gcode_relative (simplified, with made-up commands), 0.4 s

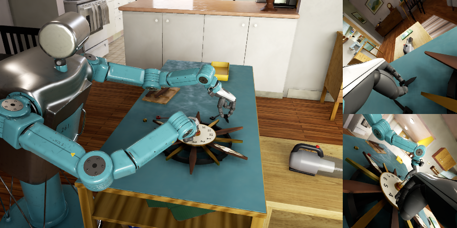R 657 55 56, 7 32 -95, 17 93 32, 0, tips 21 44 81, 16 53 126, 6 43 74. L 775 333 33, -1 1 -100, -91 -41 1, 6, tips 15 -32 124, 15 -62 125, 7 -46 63. Base. Camera 772 -872 655, -18 87 -47, 98 21 1

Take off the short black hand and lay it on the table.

T1 M100 (index) 1.0 -2.3 0.0
T2 G91 G1 X0.2 Y1.1 Z-15.3 A-0.1 B0.1 C0.2 S0.0
